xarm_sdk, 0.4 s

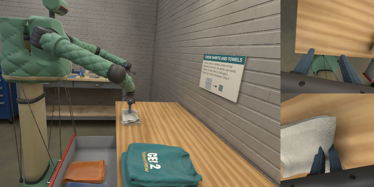R 690 -24 848, -1 -19 -98, 5 98 -19, 10. L 687 357 1020, 0 -26 -97, 0 -97 26, 55. Base. Camera 542 -1460 1387, 16 96 -24, 99 -14 7
right.set_servo_cartesian([690.2, -23.8, 847.5, -169.0, -0.1, 177.0])
right.set_gripper_position(77)
left.set_servo_cartesian([686.8, 357.0, 1019.7, 165.0, 0.1, -0.1])
left.set_gripper_position(428)
base.move(0.0, 0.0, 0.0)

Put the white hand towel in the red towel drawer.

right.set_servo_cartesian([690.2, -39.3, 881.7, -169.8, -0.4, 177.0])
right.set_gripper_position(45)
left.set_servo_cartesian([685.7, 357.6, 1019.8, 165.0, 0.1, -0.2])
base.move(0.0, 0.1, 0.0)
